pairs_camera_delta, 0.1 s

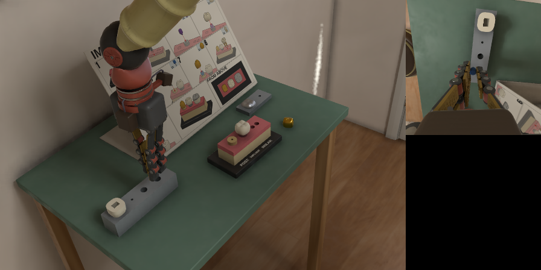R -104 63 956, 9 76 64, -84 -28 46, 12. Camera 747, -9 -77 -64

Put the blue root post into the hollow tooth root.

position x=+40 y=-23 z=+14 rotation rx=+0.4 ry=+7.5 rz=+5.8 grip=-2
